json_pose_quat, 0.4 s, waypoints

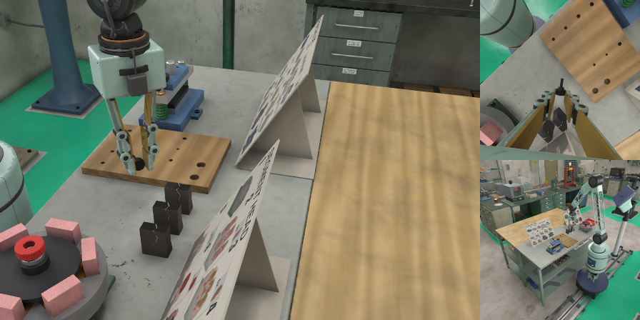R 20 -475 962, -2 -2 -100, 67 -74 0, 24. Base. Camera -727 -860 1515, 81 18 -56, 24 -97 2
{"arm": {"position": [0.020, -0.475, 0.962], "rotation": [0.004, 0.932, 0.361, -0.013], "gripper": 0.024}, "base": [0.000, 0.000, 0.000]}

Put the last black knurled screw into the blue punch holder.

{"arm": {"position": [0.166, -0.444, 1.010], "rotation": [0.047, 0.893, 0.436, -0.097], "gripper": 0.015}}
